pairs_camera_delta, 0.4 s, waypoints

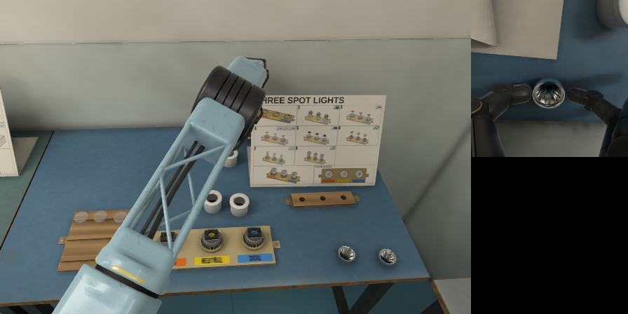R 48 -83 1261, -2 69 72, -100 4 -6, 49, tips 0 -37 159, 30 124 158, 0 35 162, -30 125 157. Base. Camera 873, 2 -69 -72

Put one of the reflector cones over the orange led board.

position x=+0 y=+0 z=+0 rotation rx=-0.1 ry=+0.0 rz=+0.1 grip=-10 thumb thumb_x=+0 thumb_y=+5 thumb_z=-2 index index_x=+0 index_y=-1 index_z=+1 middle middle_x=+0 middle_y=-5 middle_z=-2 ring ring_x=+0 ring_y=+0 ring_z=+0 | base forward=+0 left=+0 turn_left=+0.0
